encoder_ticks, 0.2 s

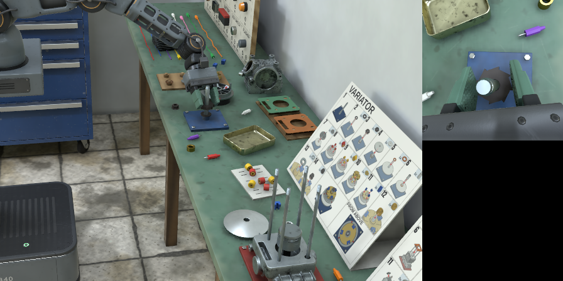R joints 17 69 54 -58 49 -82, 664 -317 71, 13 -72 -69, -98 -18 1, 45. Torso joints 483. Base. Camera 205 -2001 946, 24 83 -50, 97 -24 6
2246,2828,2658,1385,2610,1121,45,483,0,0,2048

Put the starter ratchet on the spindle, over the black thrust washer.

2246,2854,2650,1372,2601,1141,35,483,0,0,2048
